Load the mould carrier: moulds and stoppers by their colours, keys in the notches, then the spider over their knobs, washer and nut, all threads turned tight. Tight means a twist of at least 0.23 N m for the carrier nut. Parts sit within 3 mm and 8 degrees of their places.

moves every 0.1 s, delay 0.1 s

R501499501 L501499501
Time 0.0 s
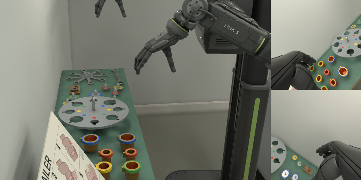C523 R480568586500600500400500500081t513490603i518589604m503590605r489590602l476588586e527508657 L516587489500600500600500500081t513510603i518411604m503410605r489410602l476412586e605577479

B500503501
B500512505
B501525509
B501536514
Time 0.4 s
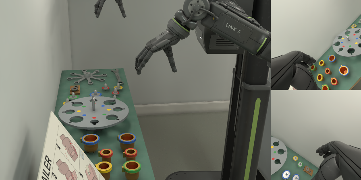C523 R480568583500600499400500499081t513490603i518589604m503590605r489590602l476588586e527508655 L517587486500600500600500501081t513510603i518411604m503410605r489410602l476412586e606577477

B501545517
B500550519
B500552519
B501551519
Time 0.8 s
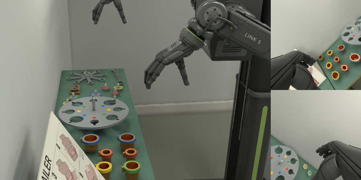C523 R481568555500600500400500494081t513490603i518589604m503590605r489590602l476588586e524508633 L523588461500600501600500506081t513510603i518411604m503410605r489410602l476412586e612577459

B501547518
B501540516
B500531512
B500519507
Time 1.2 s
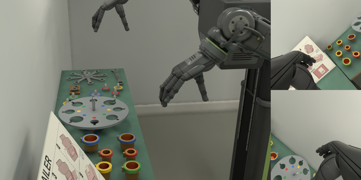C523 R483568530500600500401500489081t513490603i518589604m503590605r489590602l476588586e523508609 L531588437500600501599500511081t513510603i518411604m503410605r489410602l476412586e619577440

hold
hold
hold
hold
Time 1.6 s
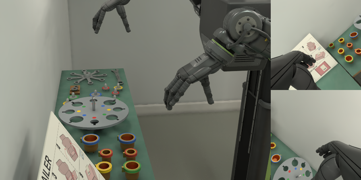C523 R484568527500600500401500488081t513490603i518589604m503590605r489590602l476588586e523507604 L532587435500600500599500512081t513510603i518411604m503410605r489410602l476412586e621577435

hold
hold
hold
hold
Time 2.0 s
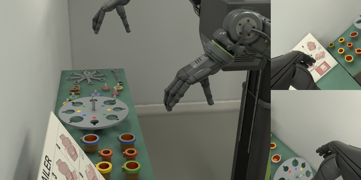C523 R484568526500600500401500488081t513490603i518589604m503590605r489590602l476588586e523508603 L532588434500600501599500512081t513510603i518411604m503410605r489410602l476412586e622577436

hold
hold
hold
hold
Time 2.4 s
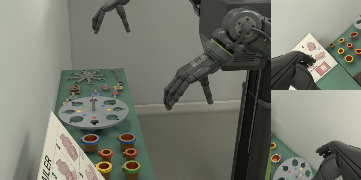C523 R484568527500600500401500488081t513490603i518589604m503590605r489590602l476588586e523508603 L532587435500600500599500512081t513510603i518411604m503410605r489410602l476412586e621577435

R501502501 L501502501
R501508502e500509499 L501508502e500509500
R501515502e500516499 L501514502e499516500
R501517501e500519499 L501516501e499519499
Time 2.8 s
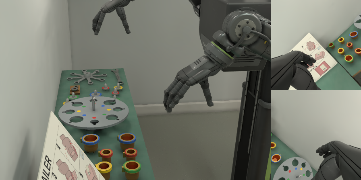C523 R484569526500600500401500488081t513490603i518589604m503590605r489590602l476588586e522508603 L532588435500600500599500512081t513510603i518411604m503410605r489410602l476412586e622578436

R501511501e500513499 L501510501e499512499
R501504501 L501504501
hold
hold
